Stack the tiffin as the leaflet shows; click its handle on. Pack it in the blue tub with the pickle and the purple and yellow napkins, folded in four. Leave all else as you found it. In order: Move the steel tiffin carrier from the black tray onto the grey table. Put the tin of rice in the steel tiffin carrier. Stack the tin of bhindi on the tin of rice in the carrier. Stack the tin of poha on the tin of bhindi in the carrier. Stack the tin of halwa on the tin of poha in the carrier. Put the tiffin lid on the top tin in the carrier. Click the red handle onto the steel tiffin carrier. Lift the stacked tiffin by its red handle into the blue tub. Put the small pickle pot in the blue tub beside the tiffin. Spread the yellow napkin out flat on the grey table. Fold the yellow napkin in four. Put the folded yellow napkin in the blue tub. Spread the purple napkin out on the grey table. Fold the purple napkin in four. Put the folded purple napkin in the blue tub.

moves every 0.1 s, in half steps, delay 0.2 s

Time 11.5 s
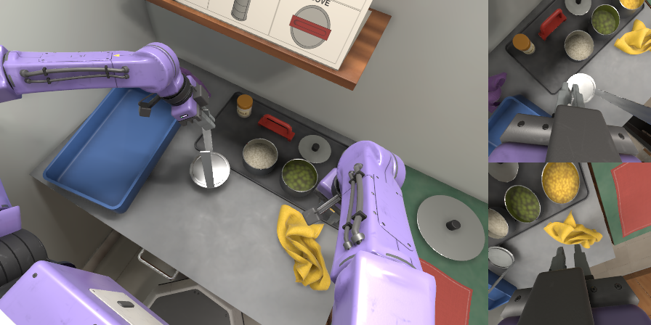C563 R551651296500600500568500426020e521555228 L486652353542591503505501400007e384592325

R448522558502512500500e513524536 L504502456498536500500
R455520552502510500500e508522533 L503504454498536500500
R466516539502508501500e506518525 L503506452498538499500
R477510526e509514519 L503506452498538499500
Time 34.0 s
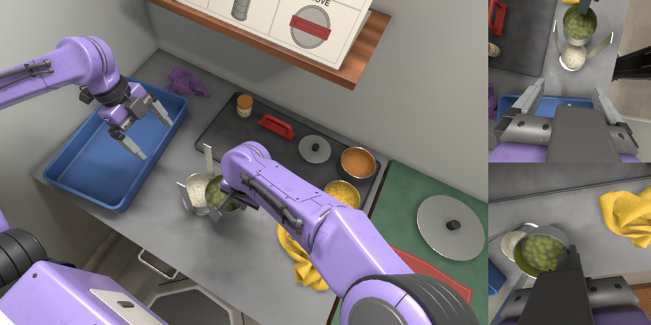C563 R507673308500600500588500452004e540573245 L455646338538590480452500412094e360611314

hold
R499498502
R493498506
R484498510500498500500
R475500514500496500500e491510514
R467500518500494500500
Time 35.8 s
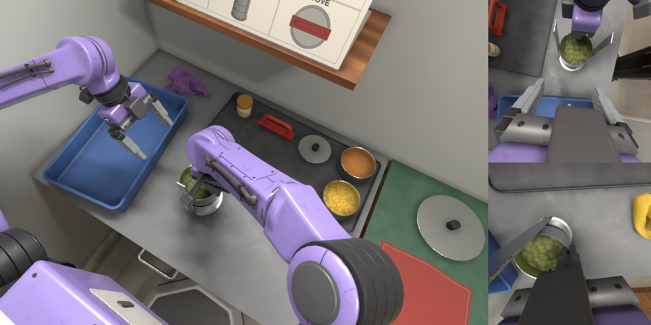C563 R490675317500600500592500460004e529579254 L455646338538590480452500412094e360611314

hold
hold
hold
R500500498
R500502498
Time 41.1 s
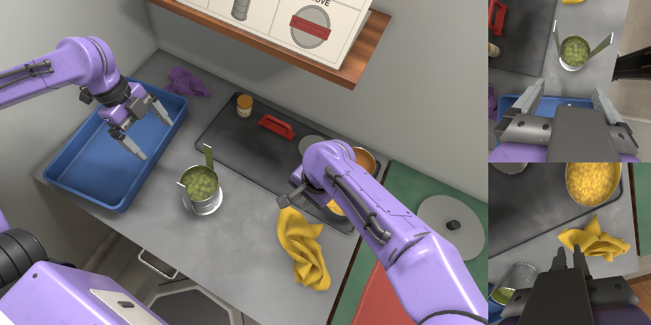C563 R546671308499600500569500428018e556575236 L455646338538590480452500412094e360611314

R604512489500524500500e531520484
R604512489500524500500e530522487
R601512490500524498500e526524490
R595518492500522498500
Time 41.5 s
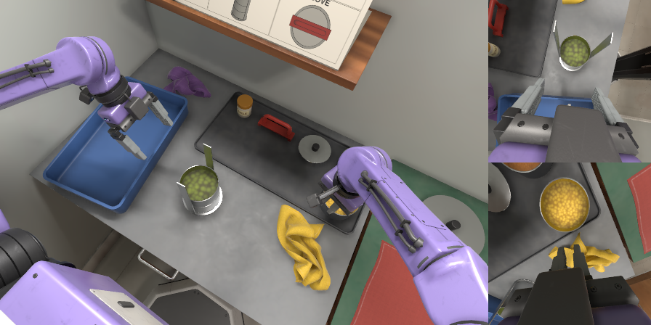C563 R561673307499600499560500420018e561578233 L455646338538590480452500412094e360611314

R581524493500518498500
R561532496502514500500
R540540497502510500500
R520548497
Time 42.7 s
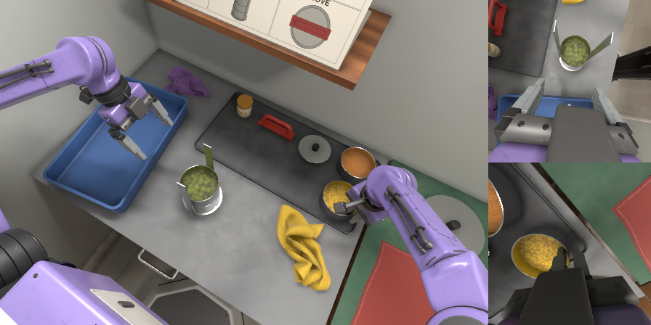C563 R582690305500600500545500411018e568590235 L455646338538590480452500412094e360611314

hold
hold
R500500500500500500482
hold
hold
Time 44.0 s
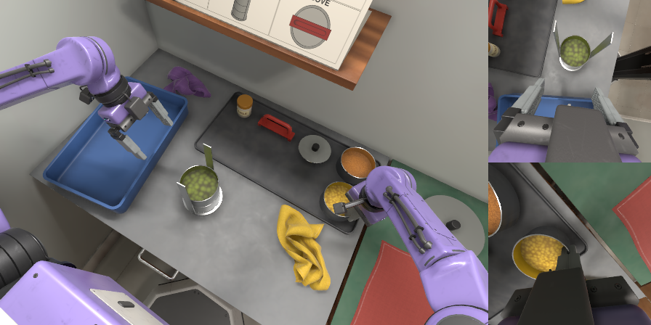C563 R582690305500600500545500411004e568590236 L456646338538590480452500412094e360611314

R491448498500498500500
R479450499500494500500
R467454500500490500500
R449464500500486500500
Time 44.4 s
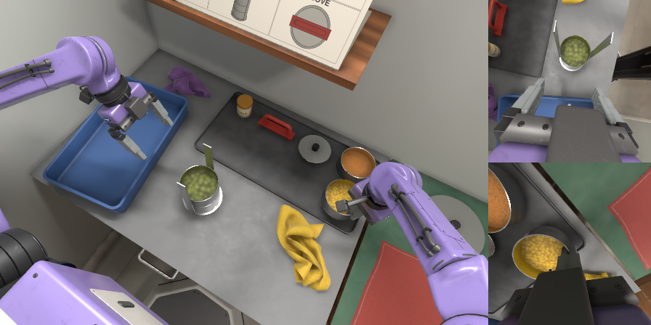C563 R582683305500600500545500411004e568587233 L456646338538590480452500412094e360611314

R434470499500484500500
R426472499500482500500
R422474500500480500500e483474496
R420474501500480502500
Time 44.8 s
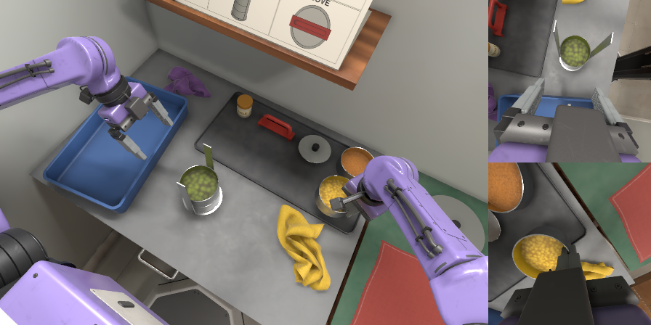C563 R575677305500600500551500414004e565582232 L456646338538590480452500412094e360611314

R418476501500478502500
R418476501500478502500
R418476499500478500500
R418476501500480500500
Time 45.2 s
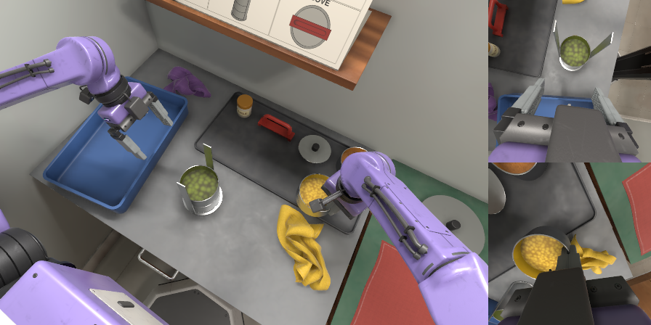C563 R562673305500600500561500421004e562577231 L455646338538590480452500412094e360611314

R418476501500480500500e477482506
R418476501500480502500e479486505
R418476499500478502500e479486505
R420476501500478502500e477486506
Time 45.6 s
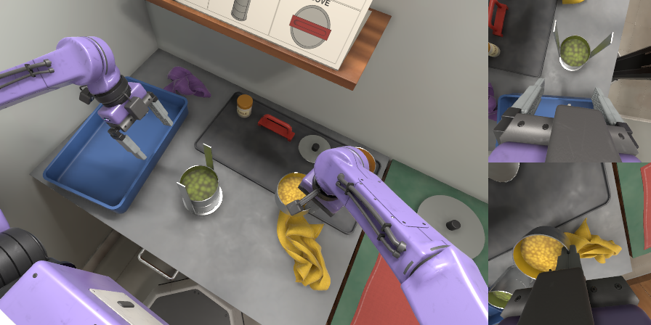C563 R548669305501600500570499429004e557573232 L455646338538590480452500412094e360611314

R418476501500478500500e473486508
R420478501500480500500
R420478501500480500500
R422482502500482502500
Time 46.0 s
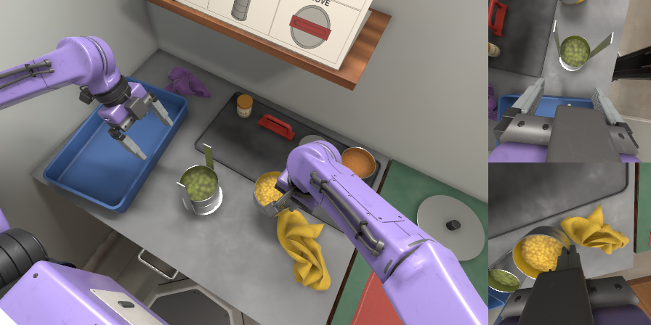C563 R535665305500600500578500438004e553571233 L455646338538590480452500412094e360611314

R423488506500484502500
R426494507500488502500
R429498511500490500500
R437500511500490500500e473504525
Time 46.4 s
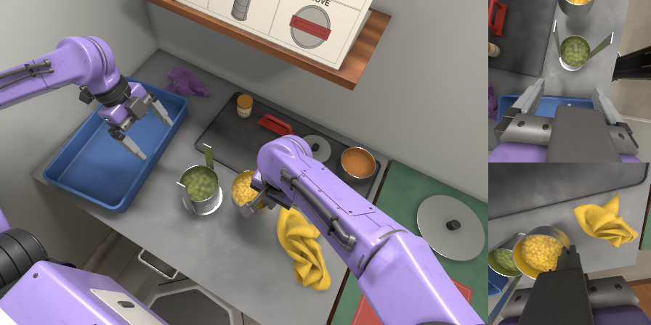C563 R522662305500600500585500447004e548569236 L455646338538590480452500412094e360611314

R445500509
R458500506500494502500
R470500505
R484500502
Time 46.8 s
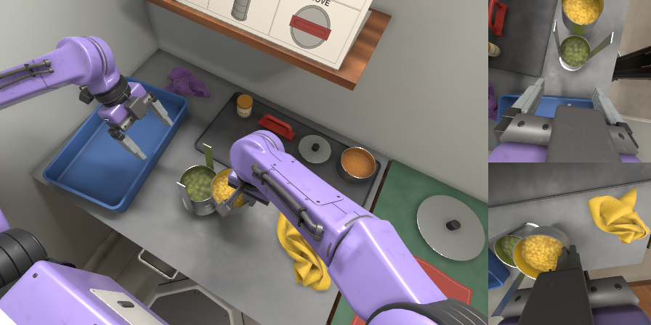C563 R510662307501600499587499452004e542569240 L455646338538590480452500412094e360611314

hold
hold
hold
R496498501
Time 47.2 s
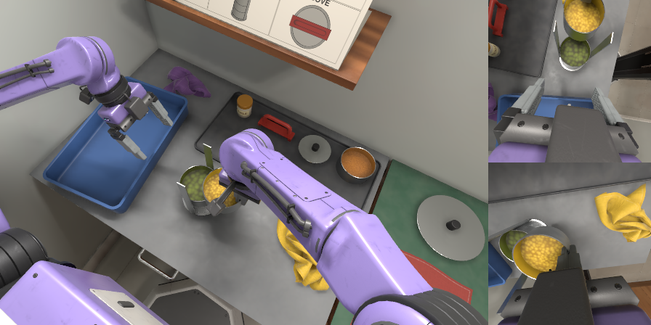C563 R507663308500600499588500453004e541569241 L455646338538590480452500412094e360611314

R491498504500498500500
R482500510
R475500514502496501500
R468500520502494501500
R462500521
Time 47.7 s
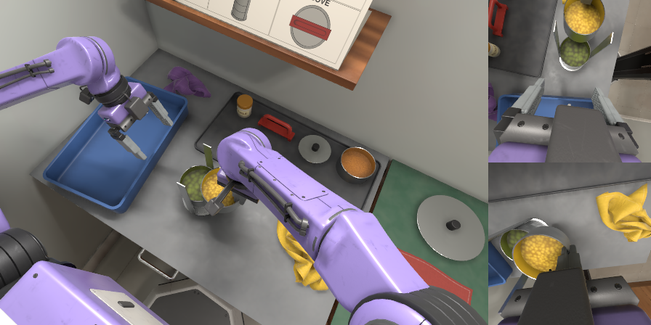C563 R505663308500600499589499453004e540570242 L455646338538590480452500412094e360611314

R460500524500494500500
R459500524500494500500
R457500527502494501500e477518526
R459500524502494501500e479518525
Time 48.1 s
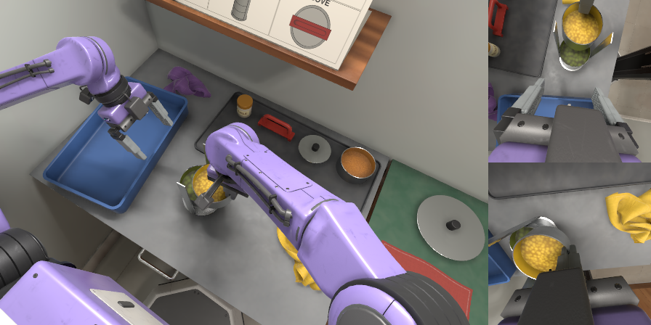C563 R500663311500600500590500456004e536571245 L455646338538590480452500412094e360611314

R464502521502494501500
R469504518
R479508513500496500500
R487510507
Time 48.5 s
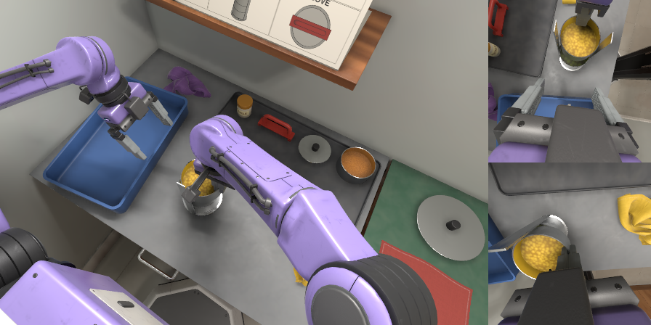C563 R494663315500600500591500459004e532574249 L455646338538590480452500412094e360611314

R495510503
hold
R500502500
hold
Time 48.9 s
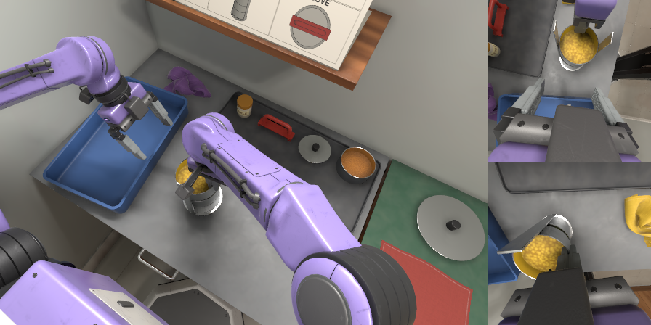C563 R490665317500600500592500461004e529576252 L455646338538590480452500412094e360611314

hold
R500500500
R500502500
R500504500
R500504500
R500504500
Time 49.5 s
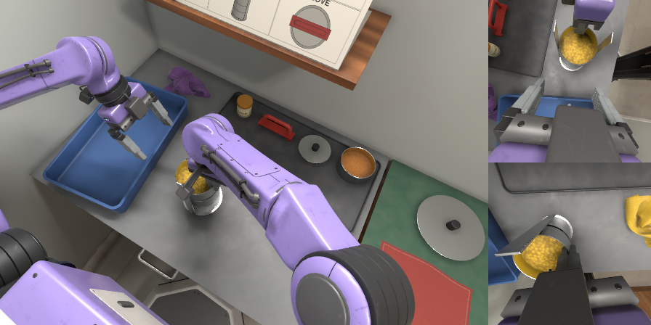C563 R490665317500600500592500461004e529576252 L455646338538590480452500412094e360611314

R500504500
R500506498
R500506498
R500506498
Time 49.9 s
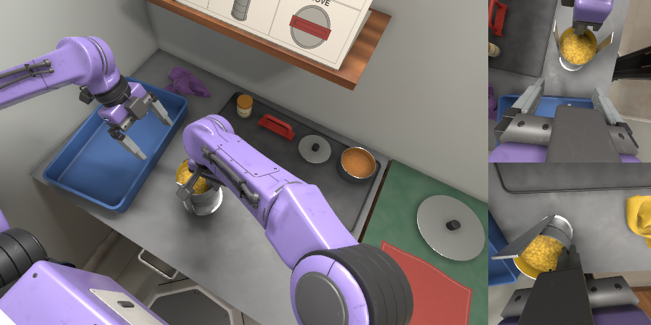C563 R490666318500600500592500461004e529576252 L455646338538590480452500412094e360611314

R500504500
R500504500
R500504500
R500506500
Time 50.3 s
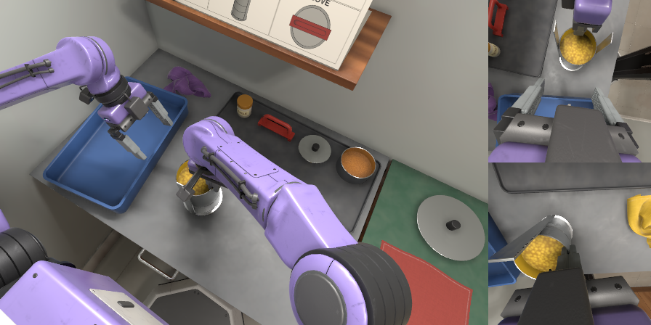C563 R490667317500600500592500461004e529577252 L455646338538590480452500412094e360611314

R500508500
R500498500
hold
hold
hold
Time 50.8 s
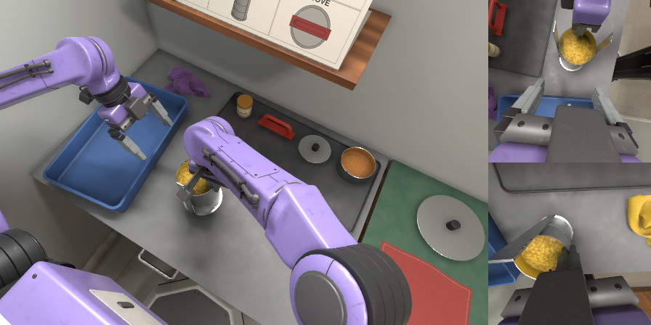C563 R490668317500600500592500461004e529577253 L455646338538590480452500412094e360611314

hold
hold
R500500500500500500515
hold
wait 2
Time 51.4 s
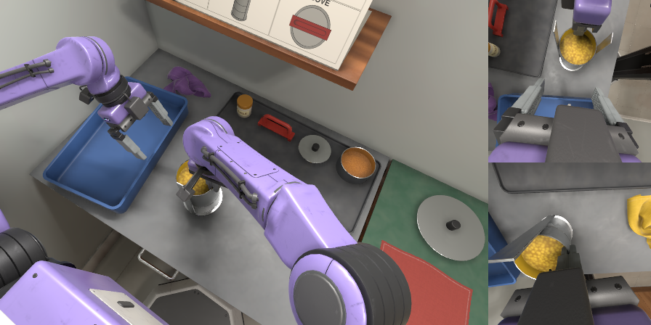C563 R490667318500600500592500461004e529577252 L455646338538590480452500412094e360611314

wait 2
R500496498
R500488498
R500476500
R502466500
R508458498500502500500
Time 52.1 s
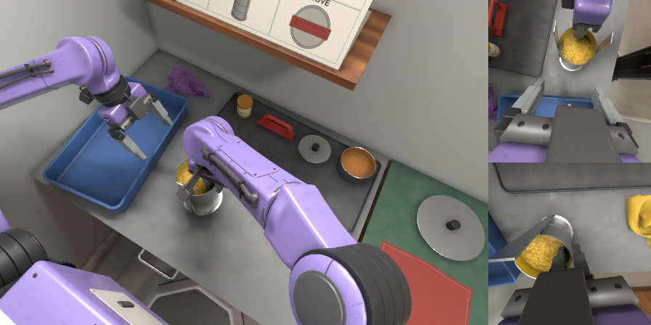C563 R490667317500600500592500461019e529576252 L455646338538590480452500412094e360611314

R519456493500504500500
R538464489500508500500
R558474484500514500500
R577486479500520500500e547482466
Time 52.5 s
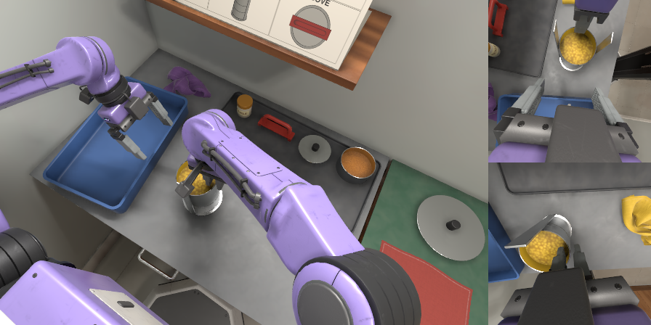C563 R491661317500600500592500460019e530574250 L455646338538590480452500412094e360611314

R589494479500524502500
R596504481500528500500
R598512487498532500500
R597518493498538500500
